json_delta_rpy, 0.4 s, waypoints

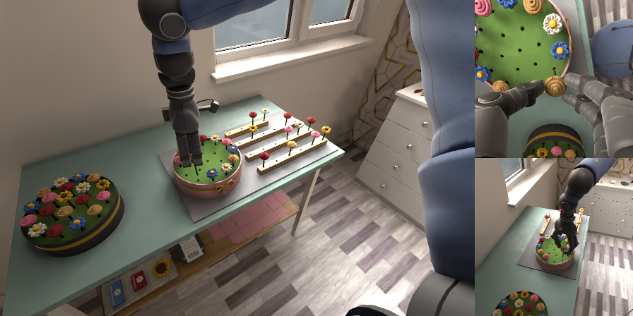R 621 -45 177, 0 0 -100, -100 10 0, 26, tips 0 -25 176, 15 24 178, -15 24 178. Base. Camera 135 -29 596, 70 -22 -68, -30 -96 0

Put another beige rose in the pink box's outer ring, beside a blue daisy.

{"arm": {"position": {"x": 1.7, "y": 2.2, "z": -33.6}, "rotation": {"roll": 0.1, "pitch": 0.0, "yaw": 0.0}, "grip": 0.07, "thumb": {"thumb_x": 0.0, "thumb_y": 12.6, "thumb_z": -4.1}, "index": {"index_x": 0.0, "index_y": -10.0, "index_z": -3.0}, "middle": {"middle_x": 0.0, "middle_y": -9.0, "middle_z": -3.0}}, "base": {"forward": 0.0, "left": -0.1, "turn_left": 0.0}}
